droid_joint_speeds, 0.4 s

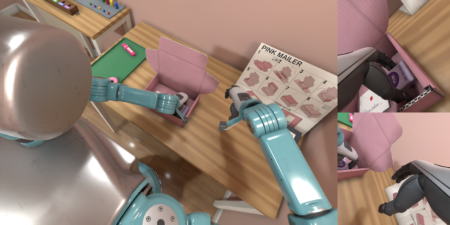R joints 78 73 -69 125 67 -53 21, 488 -251 1019, 18 1 -98, 82 56 16, 71, tips 15 4 124, 21 89 125, 4 90 125. L joints 52 -1 -73 86 6 -91 76, 477 -63 821, 0 0 -100, -100 -7 0, 72, tips 15 -4 125, 22 -91 126, 4 -91 126. Torso joints 303. Base. Camera 112 -226 1553, 39 24 -89, 56 -83 2

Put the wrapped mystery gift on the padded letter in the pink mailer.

[0.00, 0.00, 0.00, 0.00, 0.00, 0.00, 0.00, 0.26, 0.000, 0.000, 0.000, 0.000, 0.000, 0.000, 0.000, 0.000, 0.000, 0.13, -0.01, 0.15, 0.25, 0.10, -0.32, -0.11, 0.28, 0.000, -0.009, 0.000, 0.000, 0.006, 0.000, 0.000, 0.011, 0.000, 0.000, 0.000, 0.000, 0.000]
